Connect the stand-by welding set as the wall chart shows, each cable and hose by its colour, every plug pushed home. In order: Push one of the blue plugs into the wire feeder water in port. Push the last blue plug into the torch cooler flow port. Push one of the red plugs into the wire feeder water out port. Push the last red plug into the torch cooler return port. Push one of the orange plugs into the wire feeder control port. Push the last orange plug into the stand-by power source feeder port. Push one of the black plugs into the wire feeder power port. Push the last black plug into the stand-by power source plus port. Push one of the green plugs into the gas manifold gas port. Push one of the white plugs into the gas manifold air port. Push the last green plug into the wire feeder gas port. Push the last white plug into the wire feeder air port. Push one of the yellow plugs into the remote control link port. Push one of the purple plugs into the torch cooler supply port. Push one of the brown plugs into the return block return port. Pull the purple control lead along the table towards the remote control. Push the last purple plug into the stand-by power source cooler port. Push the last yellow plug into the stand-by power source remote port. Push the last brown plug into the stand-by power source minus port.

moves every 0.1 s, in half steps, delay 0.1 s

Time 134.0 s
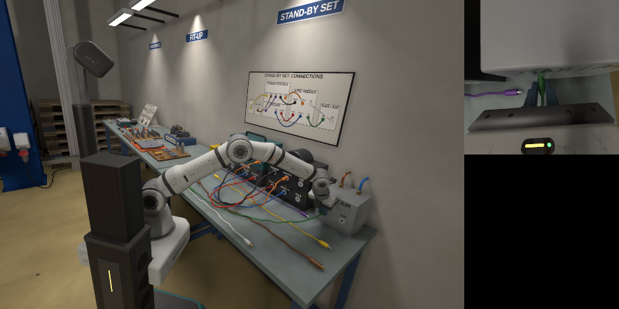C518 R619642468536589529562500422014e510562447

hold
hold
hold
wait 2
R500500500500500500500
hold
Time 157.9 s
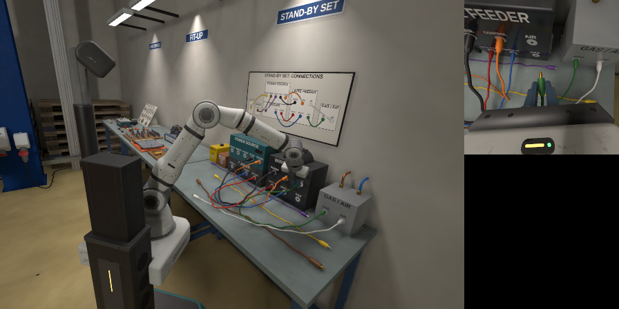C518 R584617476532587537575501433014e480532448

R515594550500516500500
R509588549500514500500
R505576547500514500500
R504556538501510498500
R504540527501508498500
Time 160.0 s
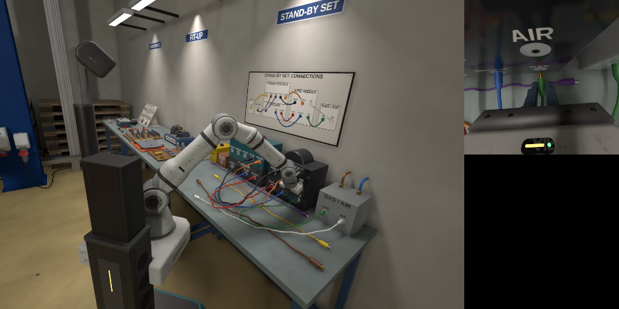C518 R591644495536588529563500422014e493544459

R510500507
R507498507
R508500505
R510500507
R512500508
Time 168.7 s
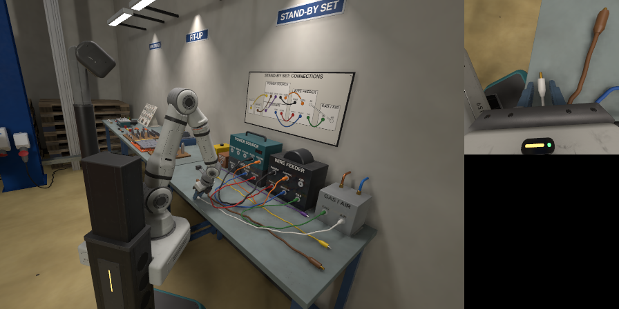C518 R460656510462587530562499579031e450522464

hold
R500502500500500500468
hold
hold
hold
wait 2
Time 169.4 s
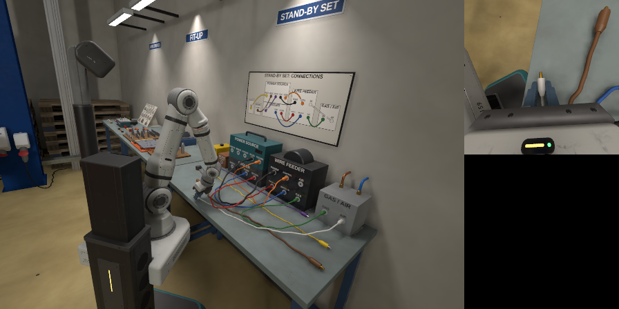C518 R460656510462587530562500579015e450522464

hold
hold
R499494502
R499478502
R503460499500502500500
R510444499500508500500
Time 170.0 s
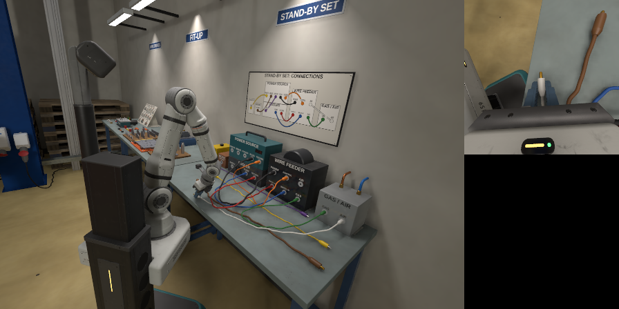C518 R460651510462587531562499578014e446520461

R522430495499516502500
R538418486499522502500
R550414475500526500500
R558416466498526499500
R562424460498528499500
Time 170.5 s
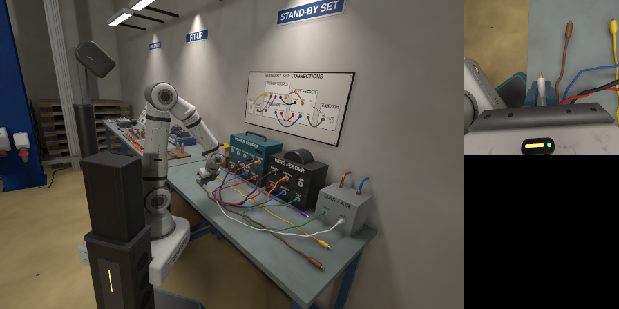C518 R471630505469587538577499564014e431517446

R568434454500530500500
R573442447499530502500
R576450442497530501500
R579456442498532499500
R581464438500532500500
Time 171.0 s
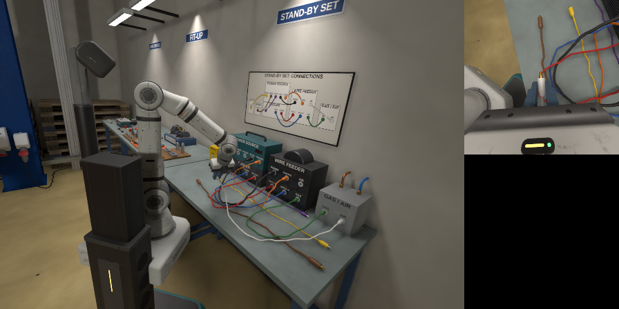C518 R491614491481587545592500540014e424517443

R584470438500534500500
R586476439500534500500
R586480439498534499500
R588486438498534499500
R592490441500534500500
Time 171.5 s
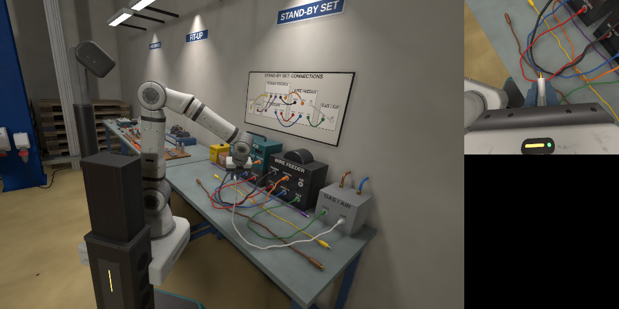C518 R513607474495587549600500509014e432517443

R594496444500536500500
R597500447498536499500
R597504451498534499500
R600510458500534500500
R604516465500534500500
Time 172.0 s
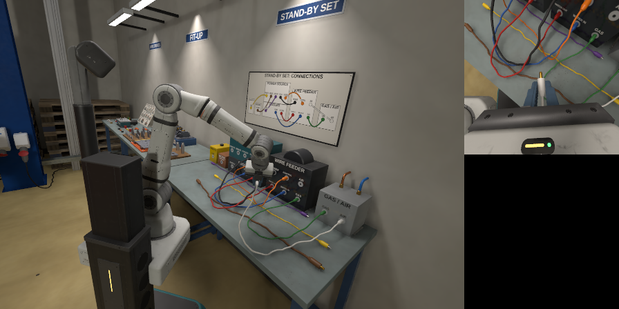C518 R539607460510587548597501477014e448519441

R606520476498534499500
R606524491499534497500
R604526509499534497500
R601530528498532499500
R592532549500532500500
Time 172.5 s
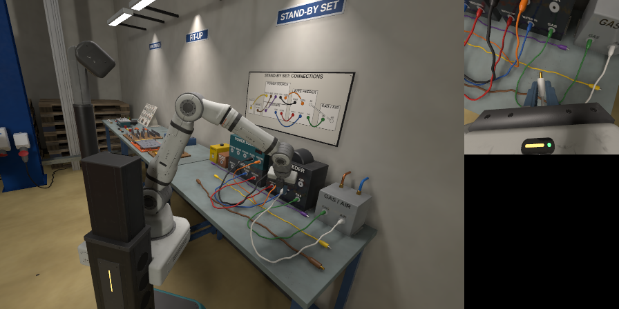C518 R569614460525588541584501446014e467525440

R582530568501530498500
R568526583499528497500
R554524593499528497500
R544520593501526498500
R532516586501522498500
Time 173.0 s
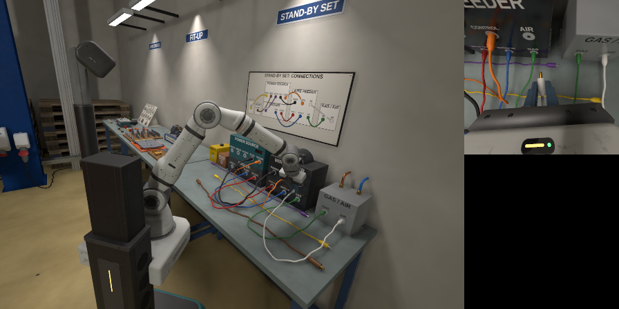C518 R584619480535587534569501428014e479532449

R522512569500516500500
R514508552500512500500
R510506533
R505502515501502498500
R501500503
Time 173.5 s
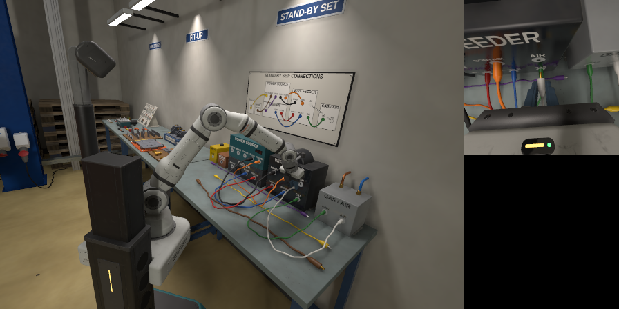C518 R588622492538587531562501422014e482534455

hold
hold
hold
R502498501
R503498502499500502500
R506500506
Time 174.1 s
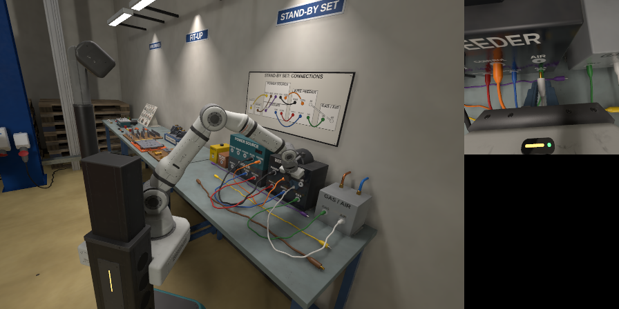C518 R588621492538587531562501422014e482534455

R506500506
R506500506
R506498506497500501500
R506498506
R506498506
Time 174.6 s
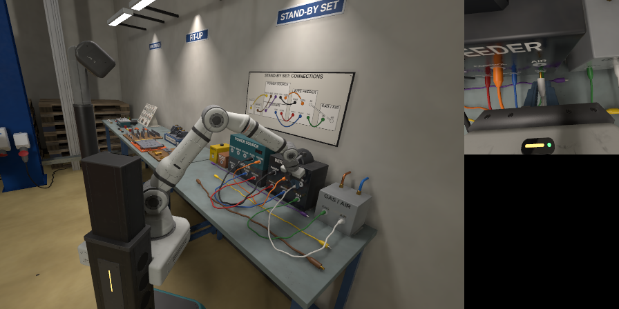C518 R590621494537588529562500422014e483535457

R507500504
R508500505
R507500507
R507498507
R508500505
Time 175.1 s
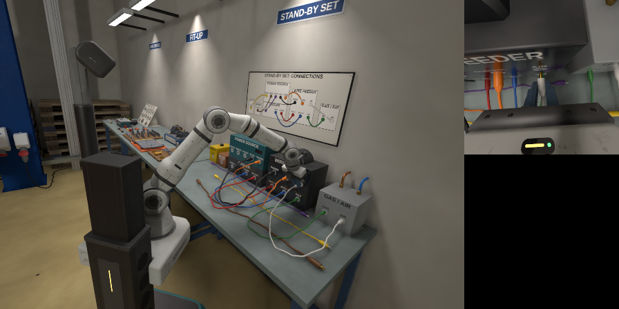C518 R591621495537588529562500422014e485537457

R508500505
R508500505
R507498507
R512500508
R512500508
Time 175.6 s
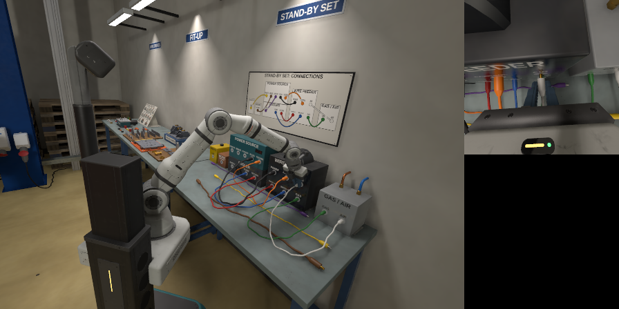C518 R593621497537588529562500422014e487538458

R513500509
R513500509
R515500510
R518500512
R518500512
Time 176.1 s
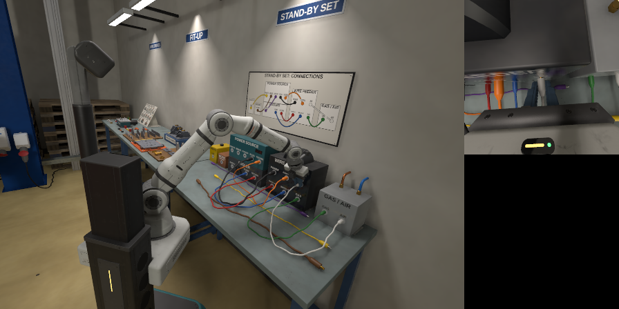C518 R595621498536589529562500422014e489540459

R518500512
R520500513
R503502502500500500500
R505502503501500498500
hold
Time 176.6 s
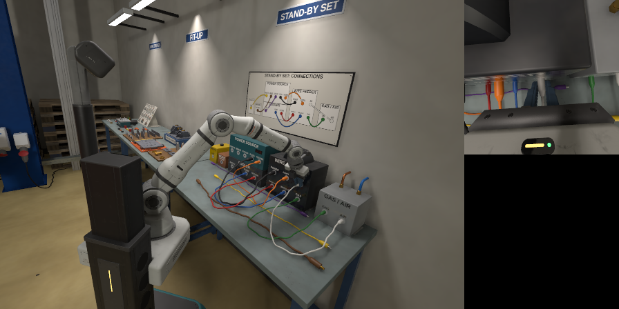C518 R595621498535589529562501422014e489540459

hold
hold
hold
R502500501500500500500
hold
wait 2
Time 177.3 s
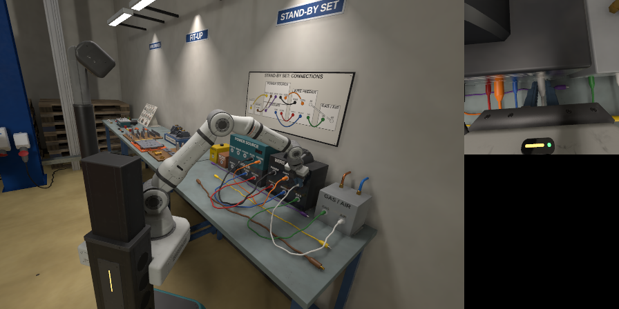C518 R595621498536589529562501422014e489540459

R500500500
hold
hold
hold
R500500500500500500514
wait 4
R498490496501500498500
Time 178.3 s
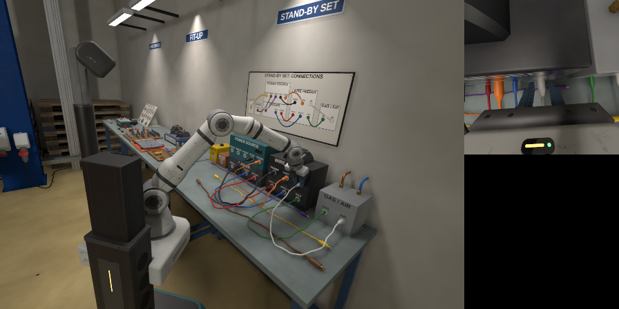C518 R595621498536589529562500422028e488540459

R494476494501500496506
R481458492499496497500
R464446493500492500500
R442448508500484500500
R421460529500478500500
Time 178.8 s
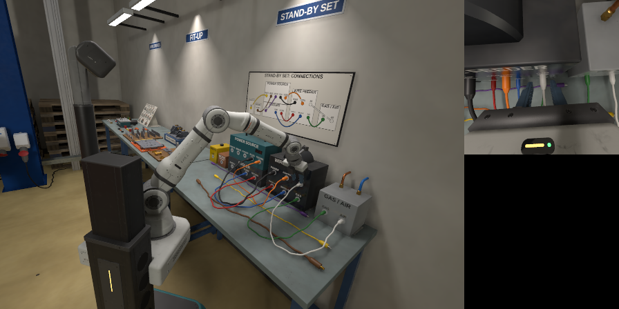C518 R589612497536588531566500424034e480533457

R410476549500474500500
R409488558500472500500
R411494559499472502500
R412496562499470502500
R412498564500468500500
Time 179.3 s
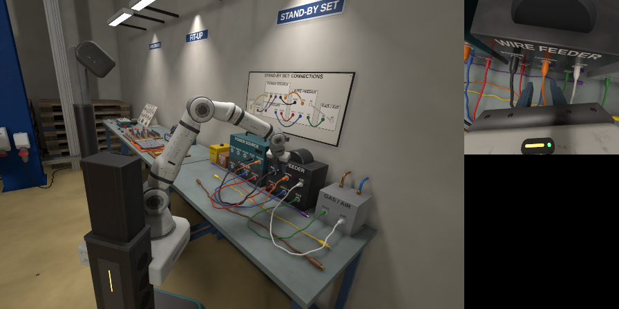C518 R565607511528588538582499443034e465525458

R413500563500468500500
R413502563499468502500
R413504563501466503500
R414504566502466501500
R415504564500466500500
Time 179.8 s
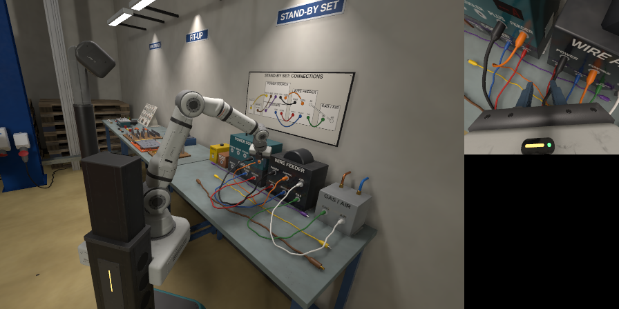C518 R542607528515588545596499470034e456523460

R415506564500466500500
R414510566500466500500
R416512567500466500500
R417514565499466502500
R418518566501466503500
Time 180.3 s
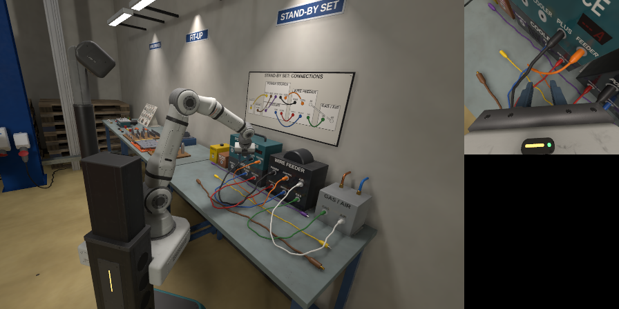C518 R518610546501588547600498502034e451522465

R420522567502468501500
R423530567500468500500
R426538566500468500500
R432546568502468501500
R437554566502470501500
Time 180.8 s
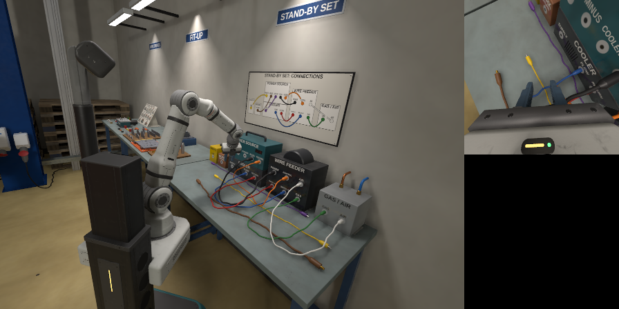C518 R497618564487589544595498532034e452525475

R446562565500472500500
R452570562500472500500
R461572556500474500500
R472570546502480501500
R480556535502484501500
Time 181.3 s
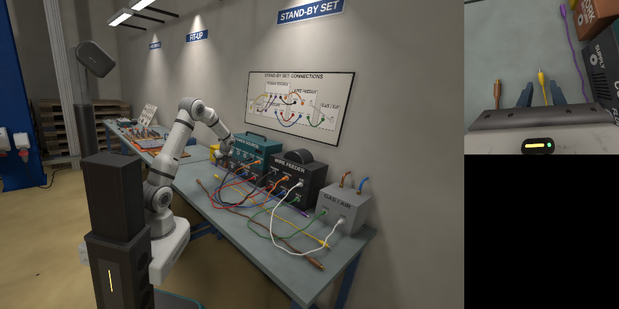C518 R484636580476589539583498555034e457535492

R487540523500488500500
R494522513500494500500
R498508503
hold
hold
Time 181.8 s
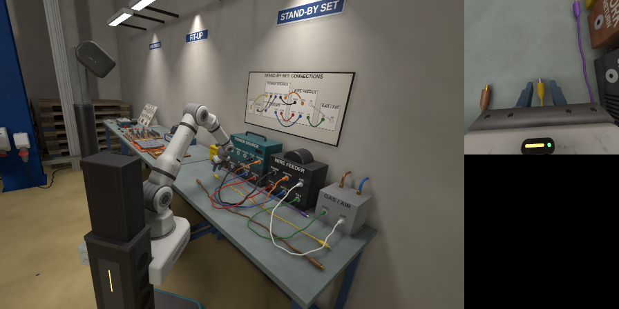C518 R482644585473589538579498561034e459539497

R499510497502500501500
R501522496502500504500
R503532492
R503538492502500504500
R500538493
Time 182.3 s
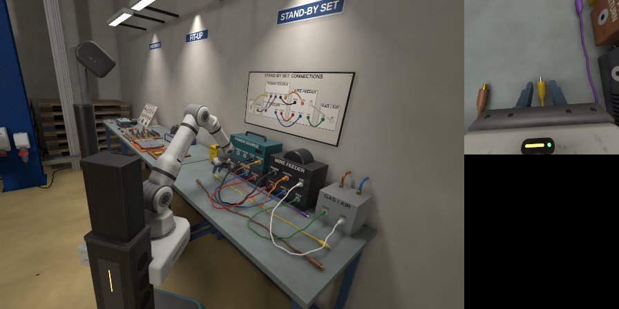C518 R482649583471588539579499561034e461541499

R502534494
R502522497
R501514498
hold
hold
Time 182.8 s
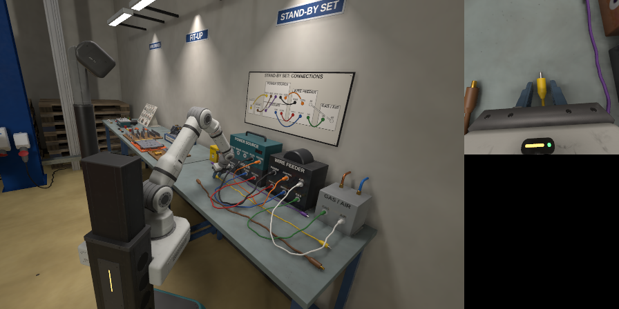C518 R482656582470587539579500561034e463543501

R500504500500500500466
hold
hold
hold
hold
hold
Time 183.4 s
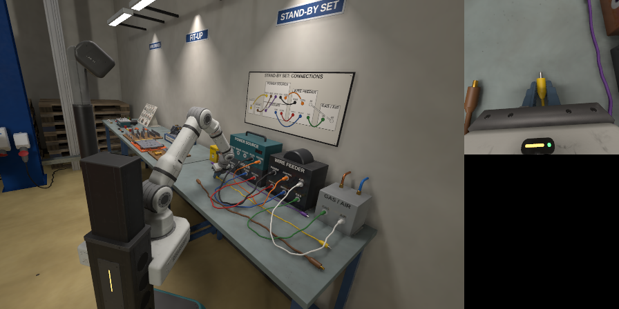C518 R482656582470587539579500561018e463543501

R502500501
R502486501
R502466501
R497438501510500507500
R496420502521500516500
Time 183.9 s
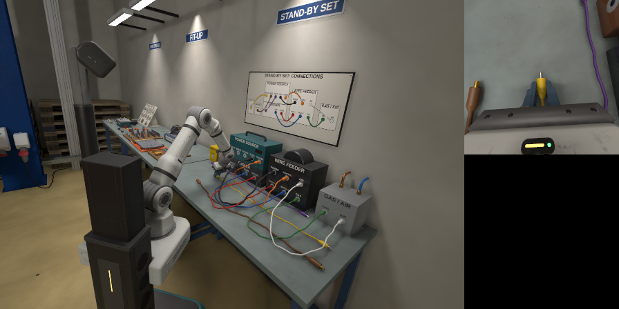C518 R482651583470587540579499561017e461540497

R498412503526500522500
R496410507528500523500
R493410507528500523500
R491412506527500520500
R490418508519500515500
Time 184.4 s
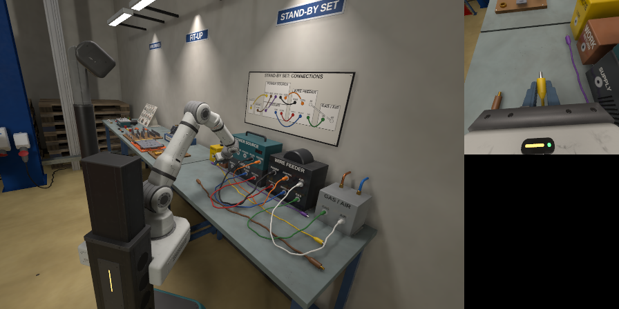C518 R481627584455567559580500560017e461534488

R482424510509502508500
R466422516502504501500
R446418520498506499500
R434420524497506498500
R429424528497508498500
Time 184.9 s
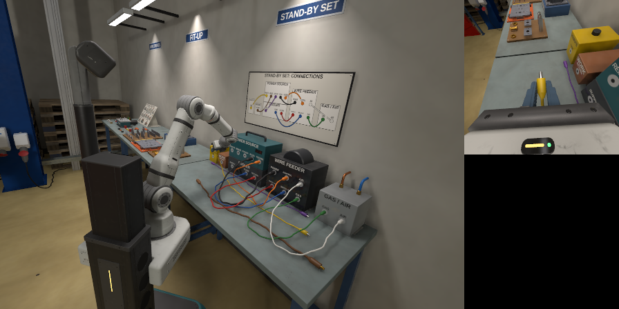C518 R472605588455562564582500558017e451527481

R428426529498508496500
R425428530498508496500
R424432529497508498500
R423434531497508498500
R423434531497508498500
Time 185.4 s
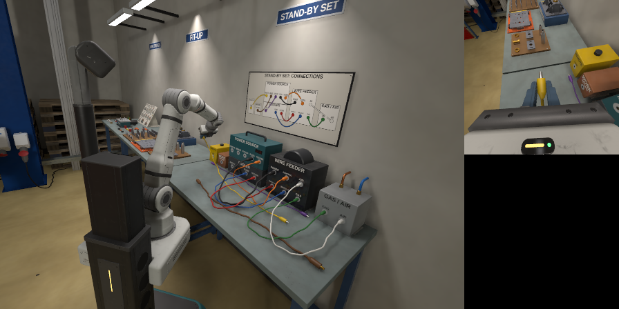C518 R452586596461565565586500551017e439522475

R421434532497508498500
R420434531497508498500
R420436531496508499500
R421436529496508499500
R421436529497508498500
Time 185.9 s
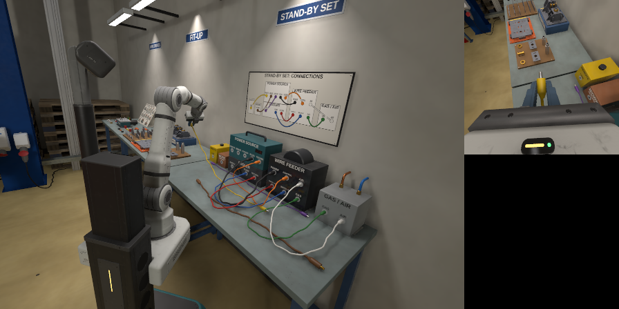C518 R430569604468568565590500545017e432522475

R425434527498506499500
R433438525498506499500
R451452520
R467468514500502500500
R484484506
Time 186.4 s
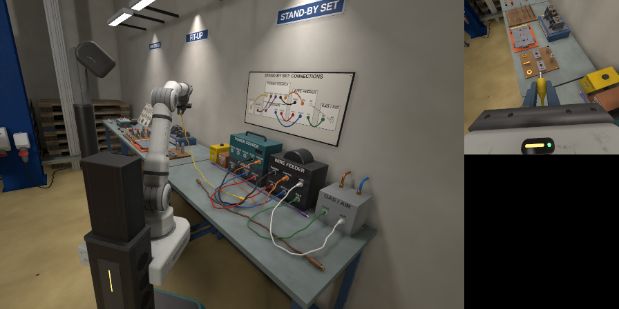C518 R413554611472570565592500540017e427524481

hold
hold
hold
hold
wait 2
R503514502497504501500
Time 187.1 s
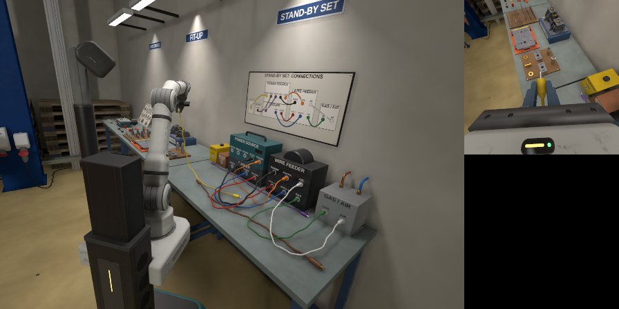C518 R411552611472570565592500540017e427524481

R510530507496510502500
R519554515494518501500
R529574521493524503500
R536586529492528504500
R541588532492532504500
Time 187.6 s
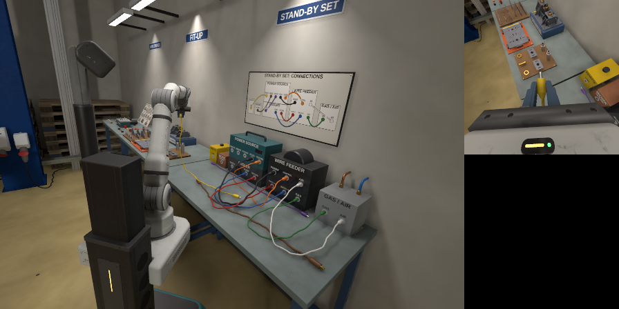C518 R416566615480573566597503526017e427525485

R543586533492534504500
R543582533493534507500
R543580533493534507500
R543578533493536507500
R541576532493536507500
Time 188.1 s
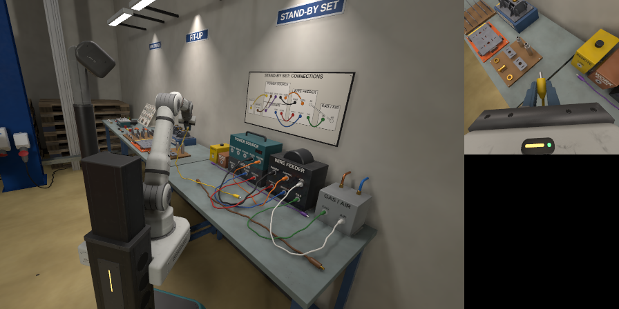C518 R428589624496577564599510494017e428532496

R541576532495534508500
R543576533496534509500
R544576531496534509500
R544578531497534508500
R545578534497534508500
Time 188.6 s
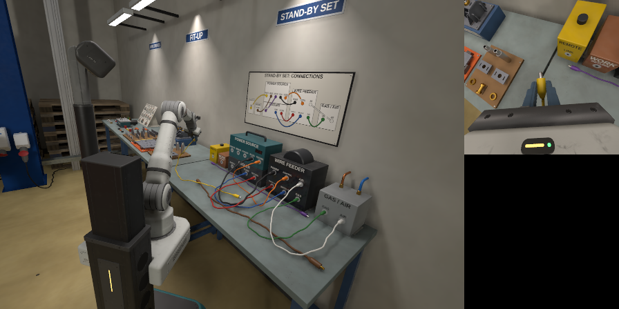C518 R439610633509580559591518462017e430542510

R544580536498534511500
R546580535498534511500
R548582536499532509500
R548582536501530510500
R543574533502526508500
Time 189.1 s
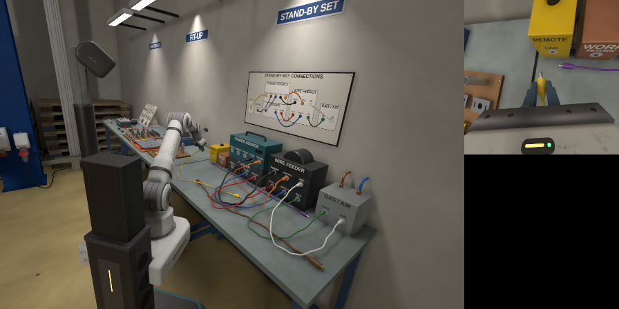C518 R452632643519583552573524436017e434559525

R537560527501522506500
R527542520501516503500
R521530516501510503500
R512514508501506503500
hold
